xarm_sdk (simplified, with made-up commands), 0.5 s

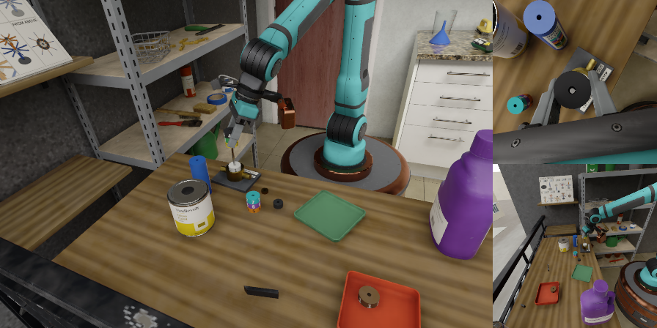R 606 -299 140, 23 -38 -90, -86 -51 0, 34. Camera 1254 -1 542, -76 -31 -57, -31 95 -9
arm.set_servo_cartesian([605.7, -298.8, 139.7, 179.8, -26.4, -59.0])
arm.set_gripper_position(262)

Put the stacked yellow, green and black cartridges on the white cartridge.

arm.set_servo_cartesian([604.9, -298.1, 129.6, 179.9, -26.5, -59.0])
arm.set_gripper_position(186)
